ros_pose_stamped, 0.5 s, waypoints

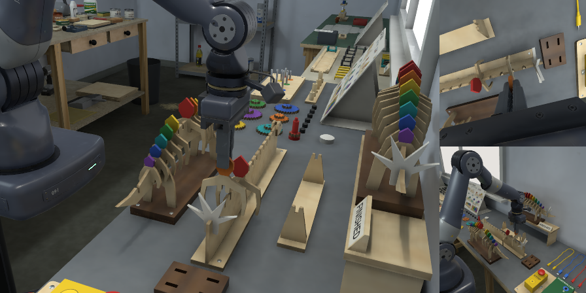R 515 10 172, 0 0 -100, 0 -100 0, 5. Base. Camera 721 -600 491, -30 86 -42, 94 35 4
pose: {position: {x: 0.5146, y: 0.0102, z: 0.1722}, orientation: {x: 1.000, y: 0.002, z: 0.002, w: 0.001}}
gripper: {position: 0.0047}
base: {forward: 0.0000, left: 0.0000, turn_left: 0.000}

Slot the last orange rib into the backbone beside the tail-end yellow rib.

pose: {position: {x: 0.4530, y: 0.0619, z: 0.2841}, orientation: {x: 1.000, y: 0.002, z: 0.000, w: 0.002}}
gripper: {position: 0.0000}
base: {forward: 0.0001, left: 0.0001, turn_left: 0.000}
